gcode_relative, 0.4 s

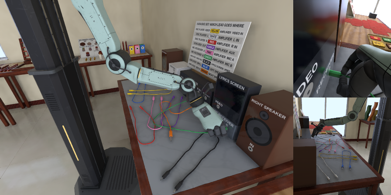R 658 -198 821, 44 7 -89, 16 -99 0, 0, tips 21 46 127, 25 64 130, 8 54 76, -14 51 68. Base. Camera 365 -714 1310, -5 87 -49, 100 2 -6

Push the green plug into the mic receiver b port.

G91 G1 X0.0 Y0.0 Z0.0 A0.0 B0.0 C0.0 S3.7
M100 (thumb) -2.7 -28.7 11.8
M100 (index) -5.8 30.1 12.2
M100 (middle) 0.0 -0.6 12.1
M100 (ring) 0.0 -1.1 8.0
M100 (base) -0.2 0.0 0.0
